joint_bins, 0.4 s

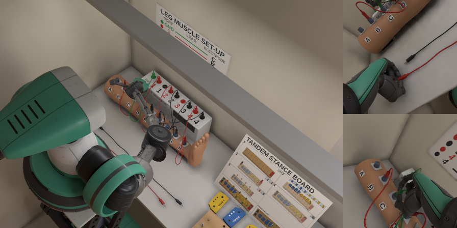R joints 65 -14 -93 51 41 -45 55, 486 253 962, -1 13 -99, 87 50 6, 1, tips 17 34 106, 21 55 109, 6 45 62, -10 43 56, -22 42 51. L joints -42 18 18 113 37 -39 -19, 255 358 817, 0 0 -100, -100 6 0, 2, tips 17 -33 107, 18 -57 109, 6 -44 74, -10 -40 66, -21 -39 60. Torso joints 418. Base. Camera -264 -632 2420, 44 38 -81, 71 -70 6

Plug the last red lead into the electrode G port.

128 128 128 128 128 128 128 0 128 126 128 128 130 129 128 128 130 128 127 129 128 128 128 126 128 130 133 128 125 130 1 129 125 125 128 130 125 128 128 125 128 128 125 129 128 126 128 128 128 128
